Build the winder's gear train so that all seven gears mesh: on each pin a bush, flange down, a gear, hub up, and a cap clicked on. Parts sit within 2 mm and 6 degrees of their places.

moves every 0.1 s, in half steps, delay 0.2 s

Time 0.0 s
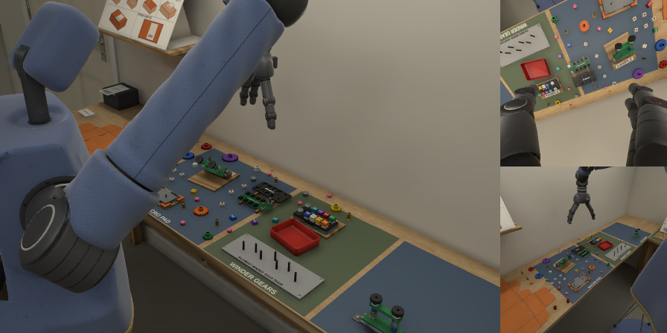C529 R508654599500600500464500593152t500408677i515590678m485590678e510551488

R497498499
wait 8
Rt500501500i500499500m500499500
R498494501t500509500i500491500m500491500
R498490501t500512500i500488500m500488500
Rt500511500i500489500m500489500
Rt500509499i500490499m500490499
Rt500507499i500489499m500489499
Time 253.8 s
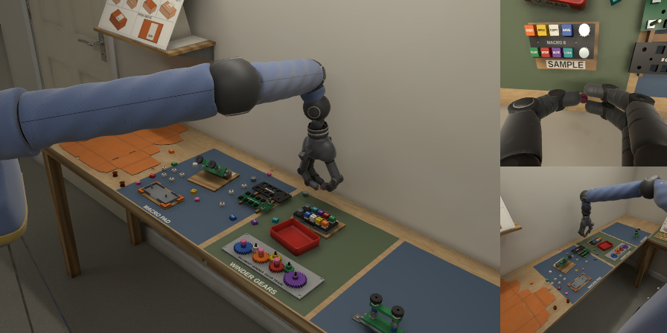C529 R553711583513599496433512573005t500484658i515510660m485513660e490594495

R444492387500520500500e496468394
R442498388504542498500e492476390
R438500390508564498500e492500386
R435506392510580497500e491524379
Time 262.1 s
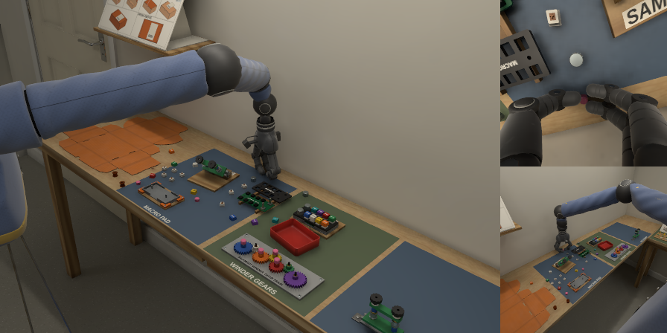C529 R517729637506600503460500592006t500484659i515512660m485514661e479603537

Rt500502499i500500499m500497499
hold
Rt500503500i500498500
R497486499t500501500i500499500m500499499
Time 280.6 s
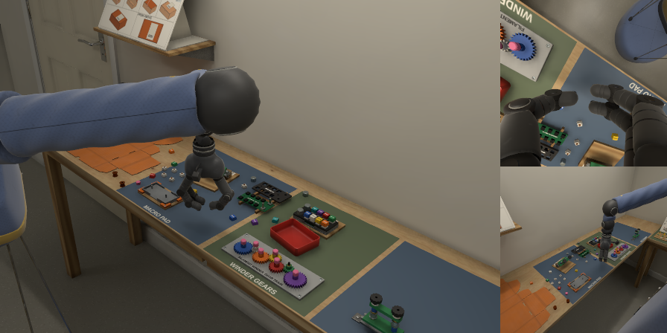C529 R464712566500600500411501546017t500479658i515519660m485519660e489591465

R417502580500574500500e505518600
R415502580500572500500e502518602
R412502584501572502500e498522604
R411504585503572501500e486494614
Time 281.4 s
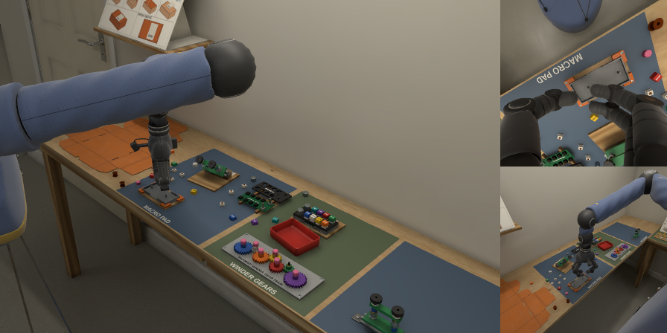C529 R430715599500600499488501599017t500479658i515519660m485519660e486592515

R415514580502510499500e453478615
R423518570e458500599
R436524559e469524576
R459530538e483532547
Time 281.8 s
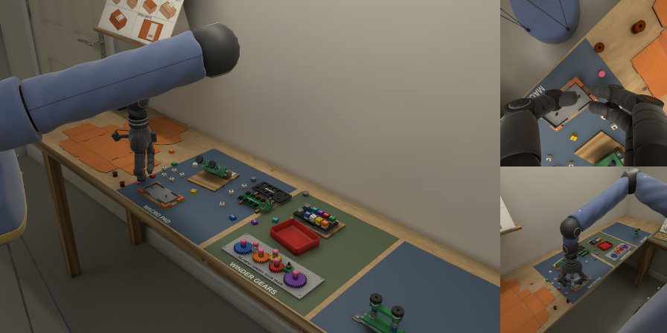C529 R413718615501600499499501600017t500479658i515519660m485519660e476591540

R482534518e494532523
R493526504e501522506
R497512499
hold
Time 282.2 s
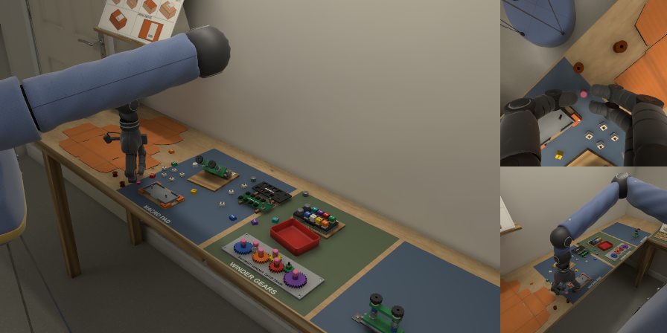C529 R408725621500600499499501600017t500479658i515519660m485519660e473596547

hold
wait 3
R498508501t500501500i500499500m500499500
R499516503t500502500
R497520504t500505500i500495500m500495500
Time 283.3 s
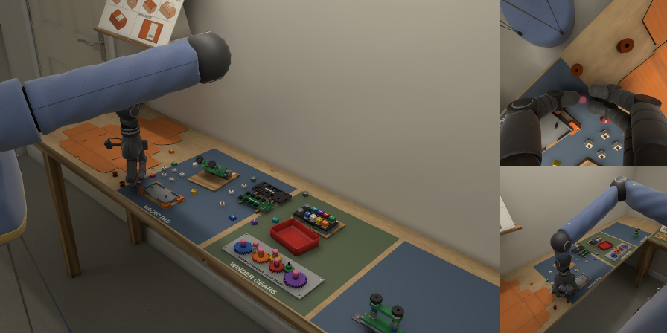C529 R408729621500600500499500600009t500484658i515515660m485515660e473600548

Ri500495500m500501500
Ri500495500
Rt500501500i500500499m500498500
Rt500503499i500501499m500497499
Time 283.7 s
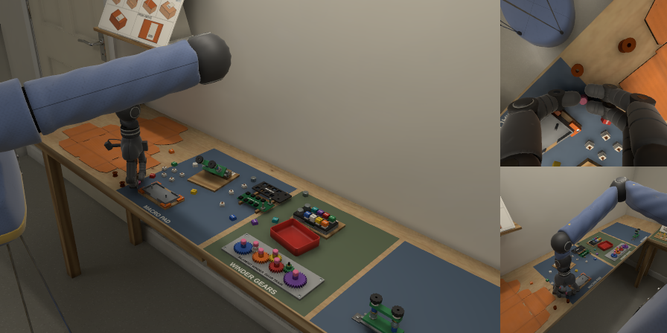C529 R408729621500600500499500600007t500483658i515510660m485515660e474600548

hold
R498488501
R498480501t500501500
R498482501
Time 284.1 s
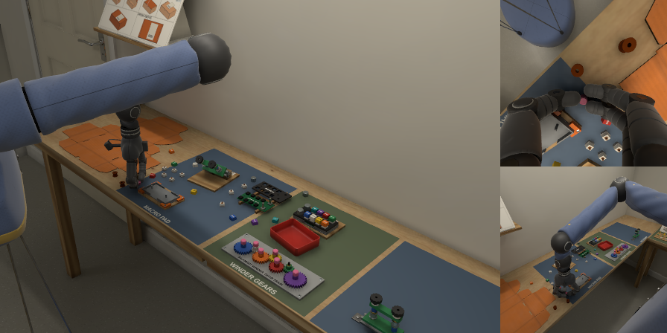C529 R408729621500600500499500600005t500484658i515510659m485514660e474599548

hold
hold
hold
R496498502
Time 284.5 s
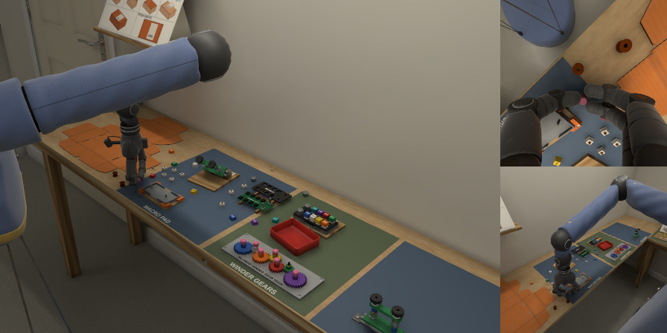C529 R408727621500600500499500600006t500484658i515510659m485514660e474598547

hold
R496500502
R496500502
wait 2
R501478497500502500500
R509460491500504500500
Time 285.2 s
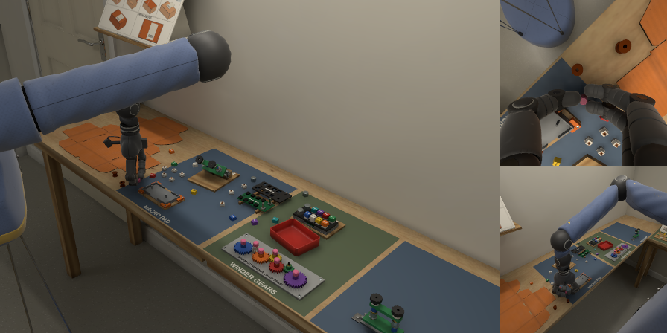C529 R407727621500600500499500600006t500484658i515510659m485514660e473598548

R530454471500508500500e521468449
R554462446500512500500e532470421
R577470426500514500500e543476394
R588476416498514501500e545482379
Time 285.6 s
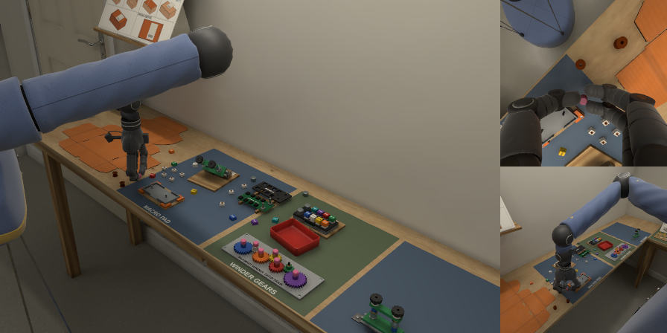C529 R412720617500600500503500600006t500484658i515510659m485514660e477592538

R595480412498514501500e539484373
R593484413498512501500e535488369
R593486413499510498500e529492369
R593488413499510498500e520492374
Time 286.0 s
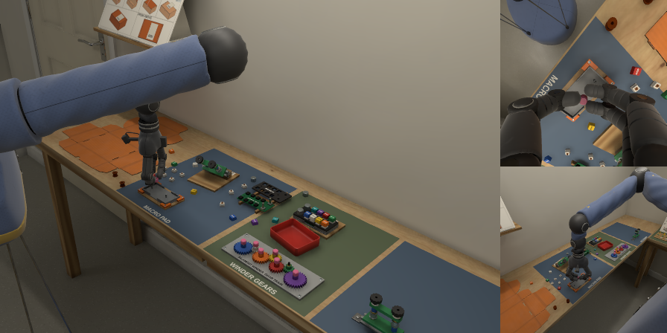C529 R431715599499600500513500599006t500484658i515510659m485514660e486588511

R595490412497512499500e515496374
R595490412497512499500e509498375
R594492411497510499500e504500377
R594494411499510498500e496500381
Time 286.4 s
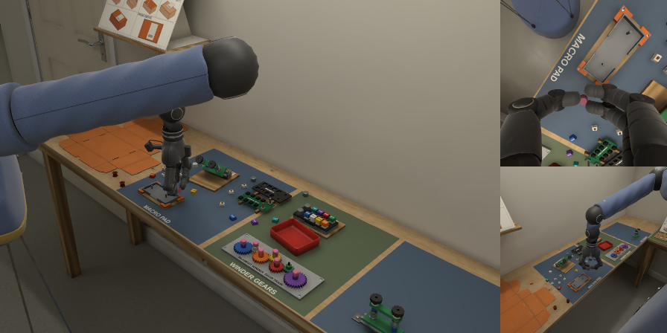C529 R451713580499600500521500598006t500484658i515510659m485514660e489587484

R595494412499510498500e492500386
R594496411499510498500e488504387
R593496413499510498500e486506395
R593496413499512498500e483508403
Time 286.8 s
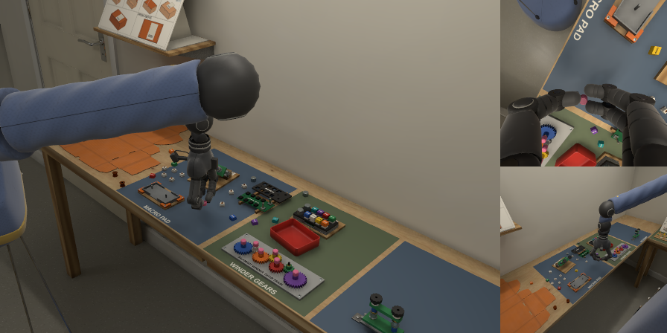C529 R472712561499600500528500596006t500484658i515510659m485514660e487587459

R593496413497512499500e482512411
R594498411497510499500e480510420
R594502411499510498500e479510426
R595500412499512498500e479512432
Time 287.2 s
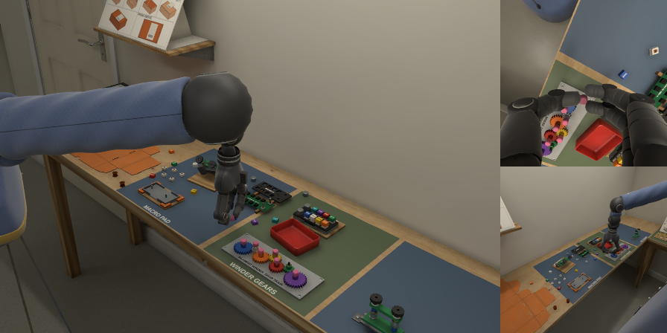C529 R492712542499600500536500593006t500484658i515510659m485514660e483588440

R591502414499512498500e481514440
R589504418499512498500e483516448
R577508426499514498500e487516460
R562512440499514498500e492514475
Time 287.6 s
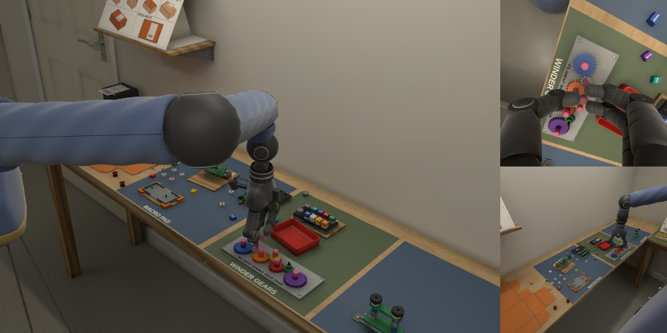C529 R513713524499600501543500590006t500484658i515510659m485514660e479590426

R540520464499510498500
R520526481499506498500
R505518493499504498500
hold
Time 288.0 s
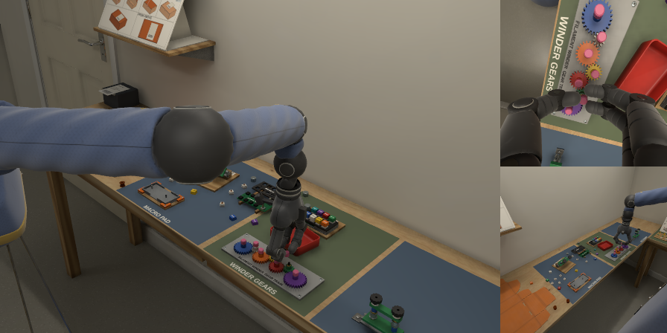C529 R525718512499600501551500586006t500484658i515510659m485514660e478593422

R496496502499500498500
hold
hold
R496498502
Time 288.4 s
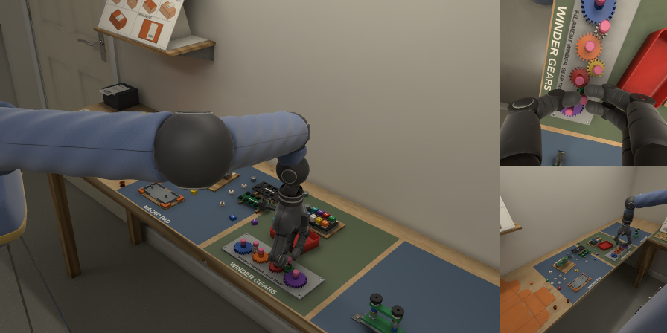C529 R525719512500600500552500586006t500484658i515510659m485514660e478594422

hold
hold
hold
hold
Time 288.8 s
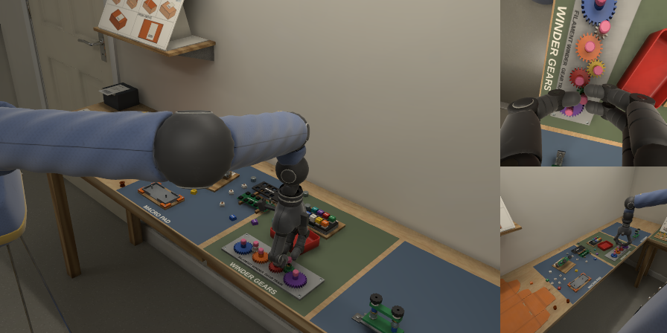C529 R525719512500600500552500586006t500484658i515510659m485514660e478594422

hold
R498496501
hold
R498496501
R498496501
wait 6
R498500501
R498502501
R496504502
R496504502
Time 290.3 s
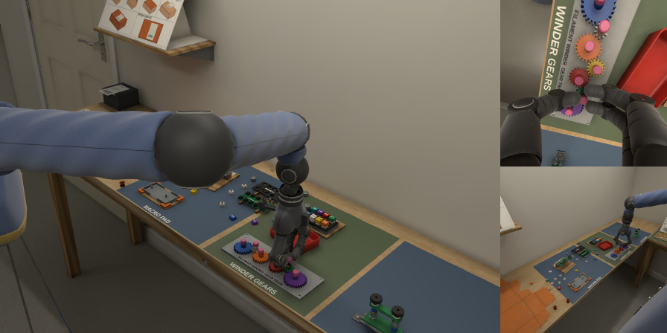C529 R525720512500600500552500586006t500484658i515510659m485514660e478594423

R498504501
R498504501t500502499i500499500m500498500
R498504501
hold
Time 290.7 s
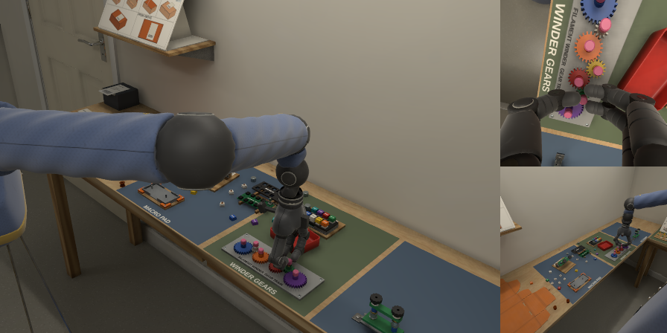C529 R525721512500600500552500586005t500484658i515510659m485514660e478595423

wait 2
Rt500501500m500499500
Rt500499500m500499500
Rt500498500i500502500m500502500
Rt500497500i500503500m500503500
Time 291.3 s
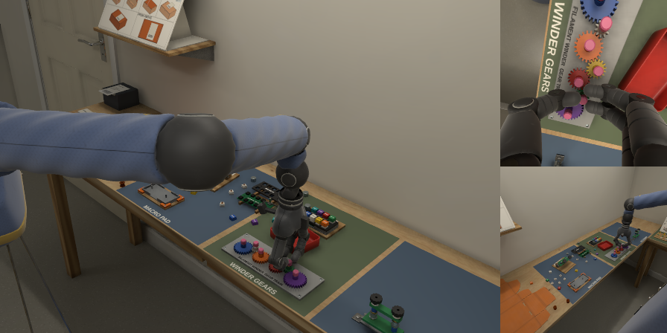C529 R525722512500600500552500586005t500484658i515509659m485514661e478595423

Rt500497500i500504500m500504500
hold
Rt500499500i500505501
hold
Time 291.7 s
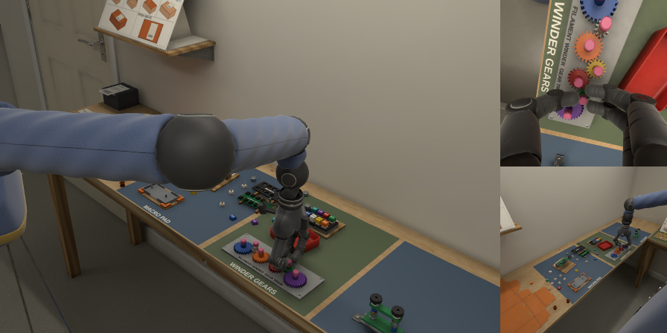C529 R526722512500600500552500586011t500481658i515512659m485517661e478595423

Ri500504500
Ri500502500
R496488500
R496474500
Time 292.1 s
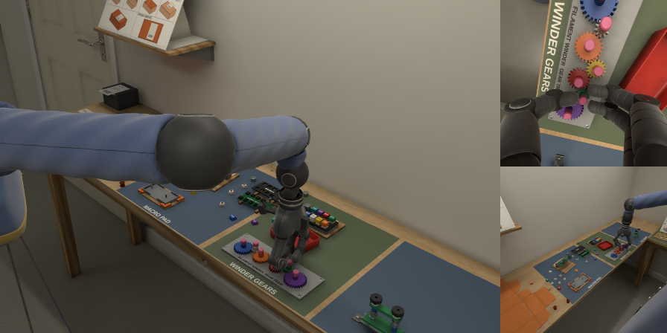C529 R526722512500600500552500586014t500480658i515517660m485518661e478595423

R503464492500506500500
R512464479500516500500
R519474466500522500500e489496479
R523490457500524500500e490502480
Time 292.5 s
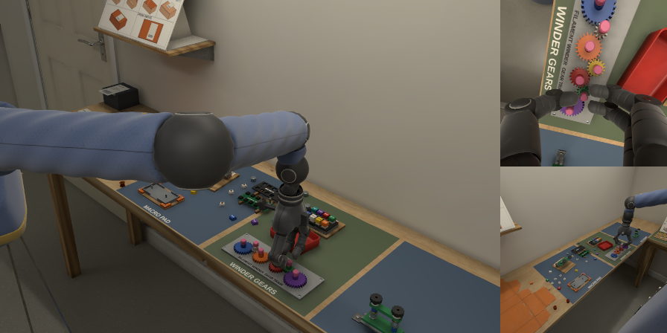C529 R526717511500600500554500584015t500480658i515517660m485518661e477593420

R521504462499520498500t500505500i500496500m500494499
R513516476499514498500
R503514492500508500500t500505500i500496500
R499506498t500504500i500496500m500495500
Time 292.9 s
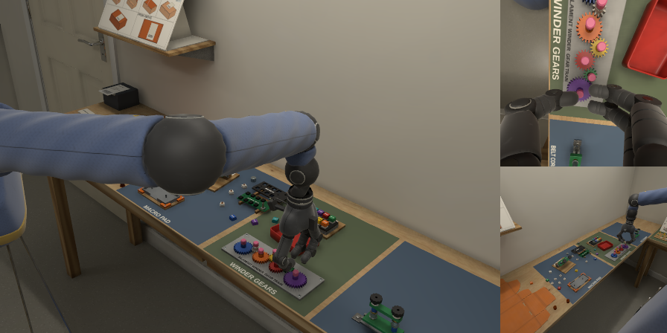C529 R531716503500600500567500574011t500483658i515515660m485516660e475594416

Ri500496500m500495500
Rt500503500i500496500
Rt500504500i500496500m500496500
Rt500504500i500496500
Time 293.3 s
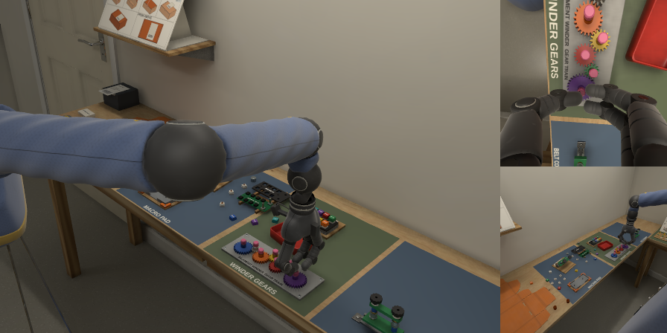C529 R531718502500600501568500573000t500487658i515511660m485509660e475595416

Rt500501500i500499500m500499500
R496500502t500505496i500495497m500494497
R496508502t500511493i500491495m500490495
R496516502t500513491i500489494m500488493
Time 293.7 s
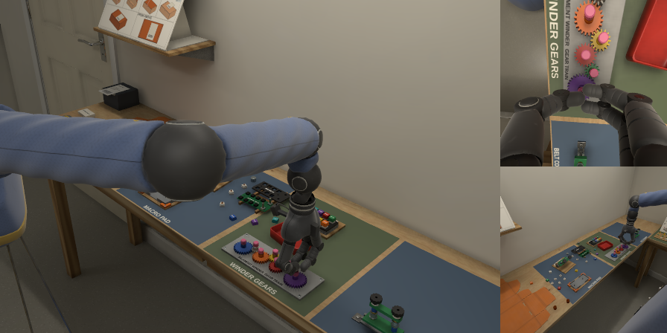C529 R531718502500600501568500573000t500491658i515507660m485507660e475595416

R498518501t500509495i500493497m500493496
R498518501t500503499i500497500m500498499
R498524501t500507496i500494497m500494496
R498530501t500509495i500492495m500492495
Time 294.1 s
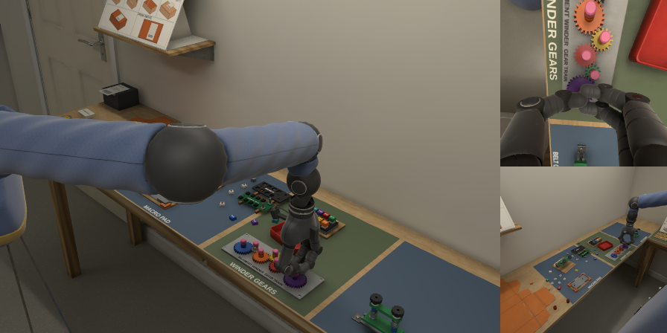C529 R531721502500600500568500573000t500495655i515504658m485503658e476597417

R498532501
R498532501t500508497i500493497m500493497
Ri500494498m500494498
R498524501t500507498i500495498m500495498
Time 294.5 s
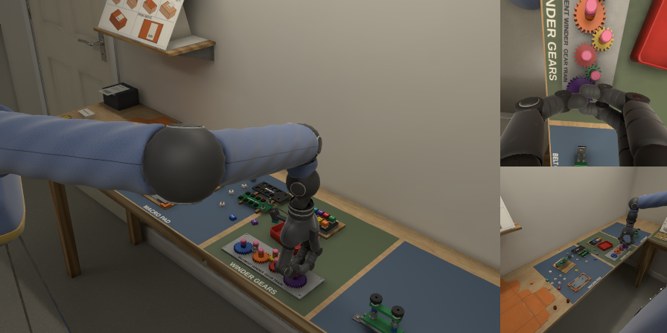C529 R531722502500600500569500573000t500495652i515503655m485503655e476598417

R498510501e502500504
R498494501
R498480501t500507498i500496498m500496498
R492472511499492498500t500507497i500496498
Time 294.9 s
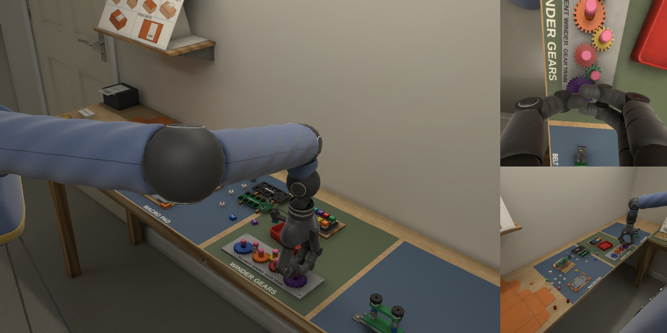C529 R531721502499600500568500573000t500494653i515503656m485503656e476596417

R484470530499478498500t500503498i500498499m500498499
R480480546500468500500t500499500i500501501m500501501
R479496548500464500500t500496502i500504502m500504502
R483508538500472500500t500494503i500506503m500506503
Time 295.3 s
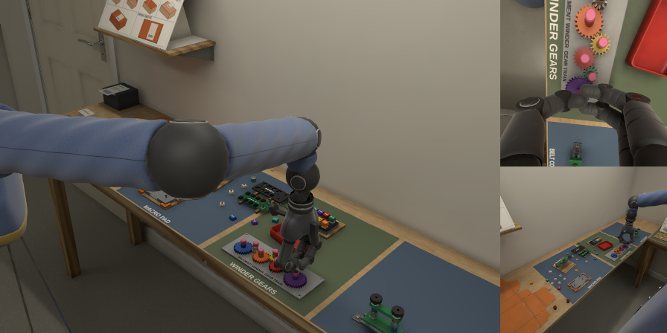C529 R530718506500600500561500580000t500494654i515504657m485504657e477594420

R491514518e508504516
R497516504t500497502i500502501m500502501e504506509
R497516499500500500500t500505498i500496498m500495498
R496518500t500511494i500490495m500490495
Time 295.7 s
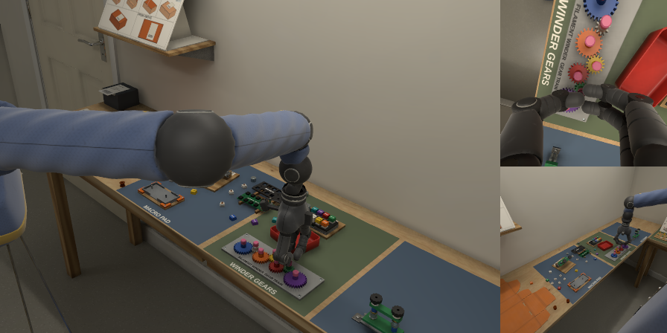C529 R528720512500600500547500588000t500489656i515509659m485509660e478594424

R499524503t500514494i500488494m500488494
R499526503t500510497
R500530504
R500532504i500494497
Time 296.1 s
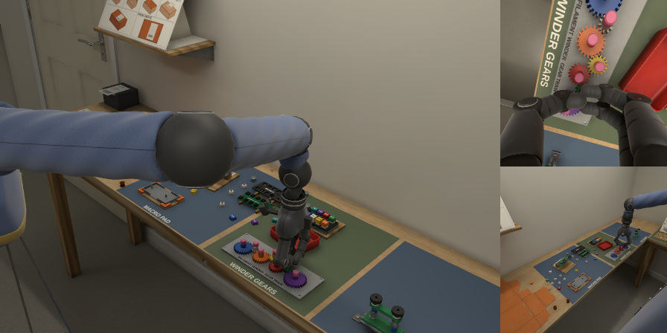C529 R527722511500600500547500588000t500493652i515504656m485504657e479595424

Rt500509498m500494498
R500522504i500495498m500495498
R500510504t500508498
R500494504
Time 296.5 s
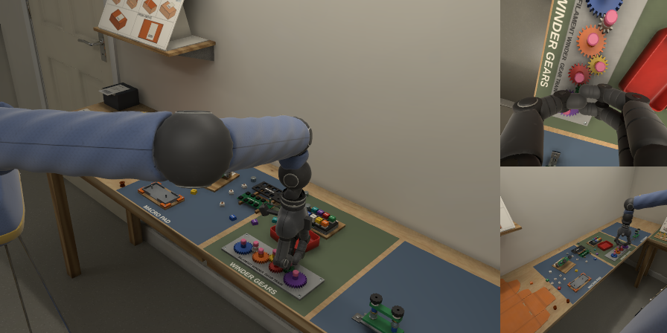C529 R527722511500600500547500588000t500493652i515503655m485502656e479595424

R498480505i500496498
R487472504500484500500t500507497m500495497e495484494
R470470506500456500500t500507496i500494496e494474496
R460480509500436500500t500508496m500494496
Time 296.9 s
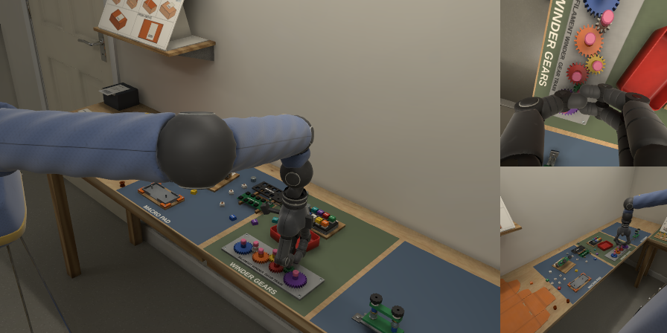C529 R528720512500600500546500589000t500494653i515504657m485503657e478593424

R457496513500430500500i500493496m500493496
R466510508500446500500
R484514504500472500500t500508496m500492496
R495516503t500509496i500492496
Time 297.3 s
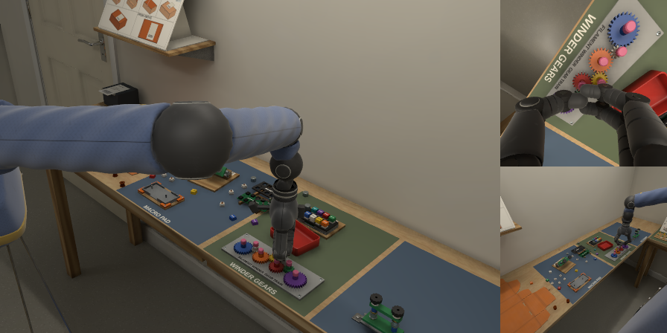C529 R520718514500600500504500600000t500495653i515504657m485504657e477591423

R498518501t500506498i500495497m500494497
R496518502t500502500i500498499m500497499e505510506
R496522502e505510506
R498528501t500506496i500494496m500494496
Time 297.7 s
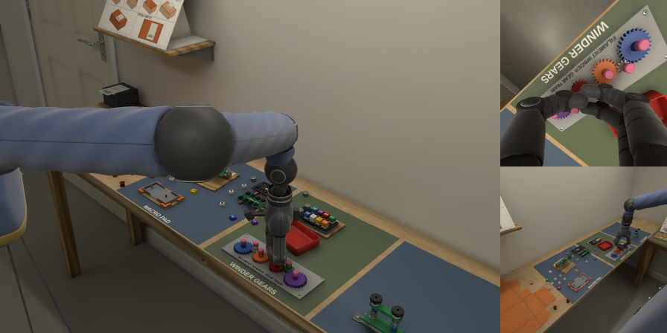C529 R519721514500600500496500600000t500495654i515504658m485504658e478592424

R497530499t500507496i500493496m500494496
R497532499t500507497i500494497
Ri500495498m500495498
R497522499t500507499
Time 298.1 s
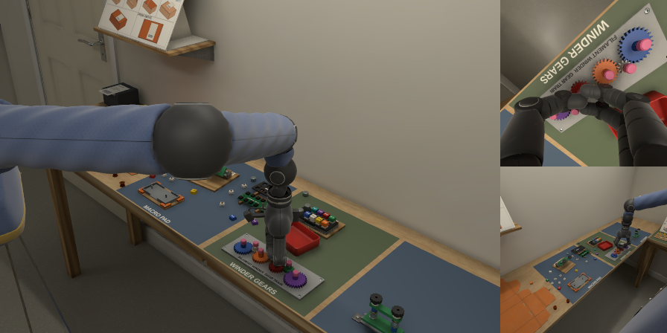C529 R519722514500600500496500600000t500494651i515503655m485503655e478592424

R497508499t500506499i500496499
R497494499m500496499
R498480501
R497470508500514500500t500504498i500497498m500497498
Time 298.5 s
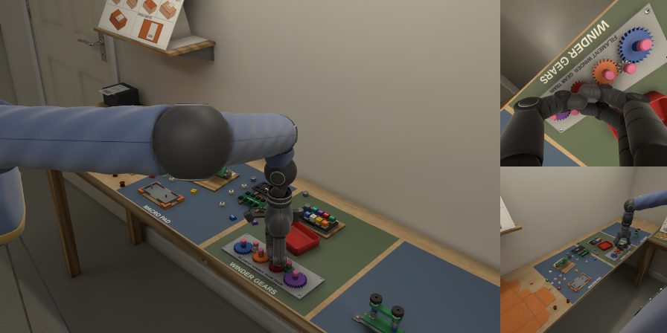C529 R519722514500600500496500600000t500495652i515503656m485503656e478592424

R496470518500538500500t500501500i500500499m500500499e503492510
R495480525500556500500t500497501i500503501m500502501e507502514
R496492529500562500500t500494504i500505503m500505503e511508521
R498500528500562500500t500493504i500505503m500505503
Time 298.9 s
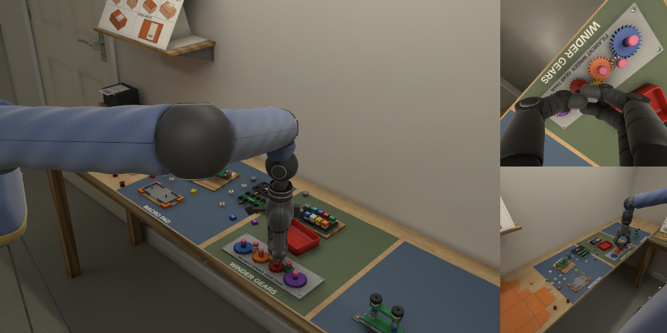C529 R519717516500600500514500599000t500495653i515505657m485505657e478590425

R500504527500562500500
R498508519500548500500t500503498i500497498m500497498
R496512511500524500500t500511494i500491495m500491495
R497514504t500514492i500488494m500488494
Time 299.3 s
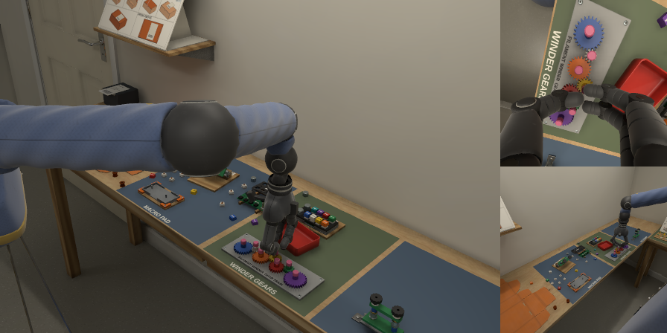C529 R519718522499600500556500583000t500488657i515510660m485509660e480593429

R496518502
R498520501t500505498i500495498m500495498
R498522501t500501500i500499500m500499500
R498528501t500505498i500496498m500496498e504514504
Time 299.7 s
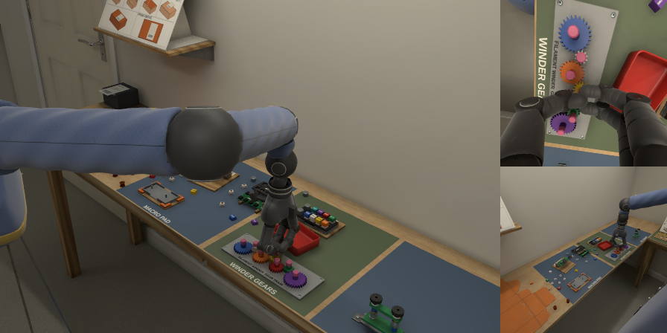C529 R519721522499600500560501580000t500495653i515504657m485504657e481595429

R498530501t500507497i500495497m500495497e504512503
R498530501t500507498m500495498
R498530501i500496499m500496499
R498522501t500506499
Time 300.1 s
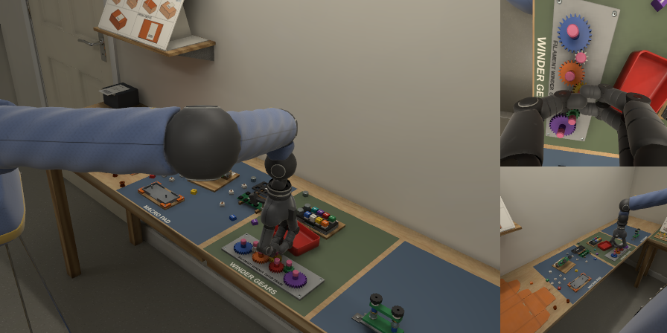C529 R519722522500600500560500580000t500494651i515503655m485503655e481595430

R498508501
R498494501
R498478501t500505498i500497499m500497499
R496474500
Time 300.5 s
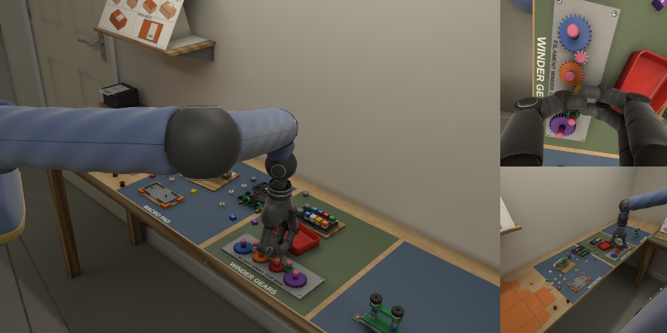C529 R519722523499600500560501580000t500494652i515503655m485503655e481595430

R494480501t500502498i500499499m500499499
Rt500499501i500502501m500502501
Rt500496502i500505502m500505502
Rt500493504i500507504m500507504
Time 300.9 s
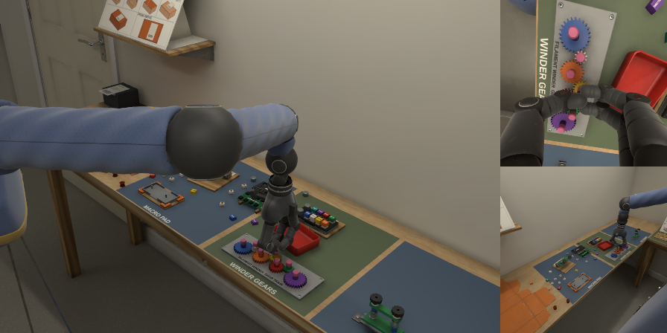C529 R519719523499600500560500580000t500493653i515505657m485505657e481594429

Ri500505503m500505503
R494496501500502500500t500500501i500500501m500500501
R479490502499510498500t500509496i500492496m500492496
R463486503499518498500t500515492i500487493m500487493e496498493
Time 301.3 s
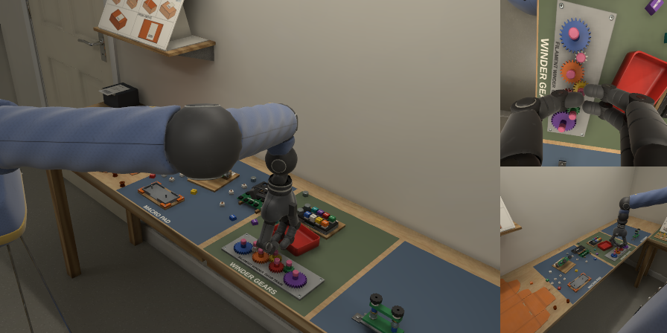C529 R519719523499600500560500580000t500487657i515510660m485510660e481594429

R455492504500520500500e496498493
R456504506500520500500t500507496i500493497m500493497e498508492
R470512504500512500500t500503499i500497499m500497499
R489514501t500499501i500500501m500500501
